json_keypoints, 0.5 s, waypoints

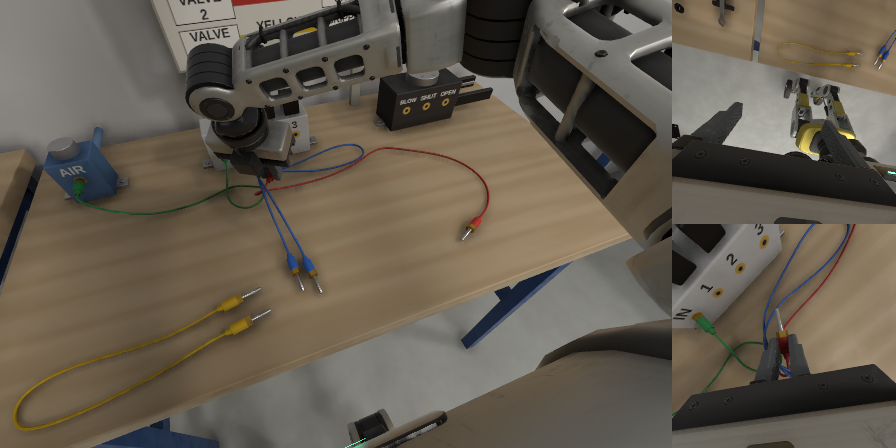R 525 -56 77, 32 -19 -93, -51 -86 0, 14. L 199 277 351, 0 0 -100, 0 -100 0, 110. Base. Head -20 52. Camera 111 -26 433, 58 -21 -78, -34 -94 0
{"right": {"points": [486.5, -33.3, 187.9, 533.9, -41.7, 76.7, 516.4, -70.9, 76.7]}, "left": {"points": [199.0, 277.4, 471.1, 199.1, 212.4, 351.1, 199.0, 342.4, 351.1]}, "base": [0.0, 0.0, 0.000], "head": [-0.350, 0.900]}

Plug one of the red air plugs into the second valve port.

{"right": {"points": [513.2, -63.9, 180.9, 558.6, -54.7, 69.7, 558.2, -74.9, 69.7]}, "left": {"points": [198.9, 277.4, 471.1, 199.0, 212.4, 351.1, 198.9, 342.4, 351.1]}}
